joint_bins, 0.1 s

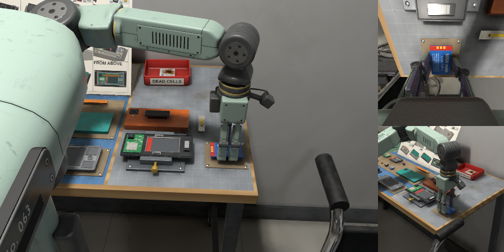R joints 1 110 85 106 70 90 -16, 486 -390 32, 0 0 -100, 100 -4 0, 48. Torso joints 527. Base. Camera -126 -280 559, 79 -3 -61, -2 -100 3

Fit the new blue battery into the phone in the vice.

128 128 128 128 128 128 128 80 128 128 128 128
